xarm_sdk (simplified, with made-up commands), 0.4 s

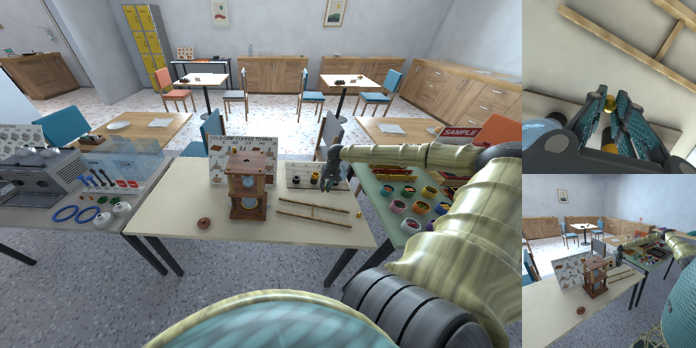R 582 -677 70, 1 1 -100, 50 86 1, 18. Base. Head -27 41. Camera 126 -46 772, 67 -34 -66, -45 -89 0
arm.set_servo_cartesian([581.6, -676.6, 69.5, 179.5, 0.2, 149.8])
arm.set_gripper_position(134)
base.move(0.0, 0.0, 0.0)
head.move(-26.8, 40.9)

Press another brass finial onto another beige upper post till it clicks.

arm.set_servo_cartesian([582.6, -675.2, 94.9, 179.6, 0.2, 149.8])
arm.set_gripper_position(1)
base.move(-0.1, 0.0, 0.0)
